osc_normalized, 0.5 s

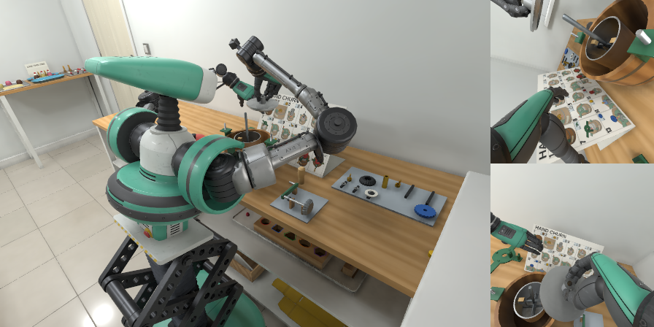R 457 -40 364, 6 34 -94, 98 -18 0, 16, tips 16 31 124, 23 62 125, 7 61 126, -10 43 56, -22 42 51. L 626 172 224, 45 -3 -89, 7 100 0, 96, tips 15 26 115, 21 -119 116, 4 -120 117, -13 -120 113, -27 -114 95. Base. Camera -267 -662 669, 60 61 -52, 68 -73 -9

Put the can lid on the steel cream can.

[-0.009, 0.504, -0.106, 0.002, -0.005, 0.025, 0.97, 0.000, 0.000, 0.000, 0.000, 0.000, 0.000, 0.000, 0.000, 0.000, 0.000, 0.000, 0.000, 0.000, 0.000, 0.000, 0.000, 0.000, 0.000, 0.000, 0.000, 0.000, -1.00, 0.000, 0.000, 0.000, 0.000, 0.000, 0.000, 0.000, 0.000, 0.000, 0.000, 0.000, 0.000, 0.000, 0.000, 0.000, 0.000, 0.000, 0.000]
